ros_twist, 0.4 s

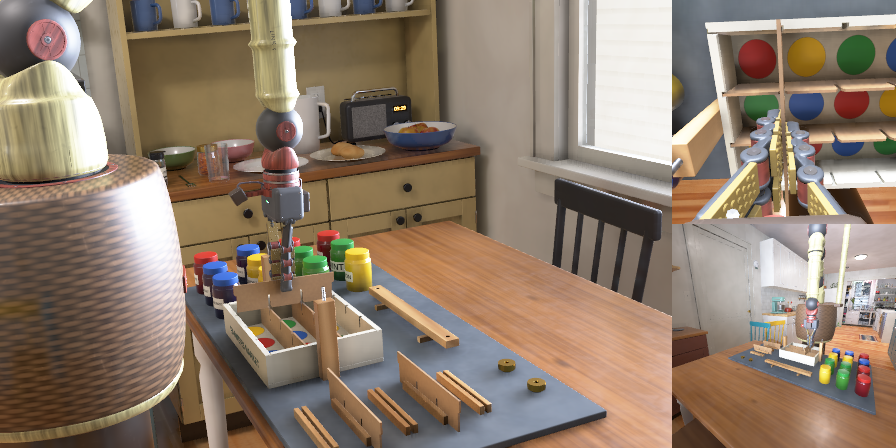R 377 180 119, -5 -1 -100, 19 -98 0, 2. Camera 224 -1235 608, 17 95 -26, 98 -20 -7

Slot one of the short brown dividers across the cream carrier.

twist: {linear: {x: -0.001, y: 0.001, z: -0.022}, angular: {x: 0.00, y: 0.00, z: 0.00}}
gripper: {position: 0.000}
